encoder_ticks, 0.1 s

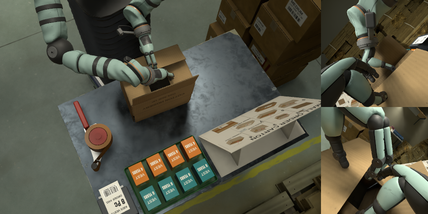R joints 49 30 -34 78 -131 90 117, 504 -84 994, -10 2 -100, 26 97 -1, 81, tips 13 -7 102, 18 89 104, 4 90 105. L joints 105 11 -117 106 50 -97 166, 450 -81 1031, 50 -11 -86, -84 18 -51, 32, tips 13 -16 103, 18 -61 105, 4 -60 105. Torso joints 364. Base. Camera 947 -412 2092, -29 23 -93, 58 82 2
2600,2385,1656,2940,562,3075,3378,81,13,-7,102,18,89,104,4,90,105,3238,2175,716,3255,2622,947,3941,32,13,-16,103,18,-61,105,4,-60,105,364,0,0,2048

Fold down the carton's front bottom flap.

2600,2386,1657,2941,563,3077,3378,81,14,-6,102,18,89,105,4,90,105,3153,2162,724,3251,2573,778,4004,37,14,-11,105,18,-61,105,4,-60,105,362,0,0,2048
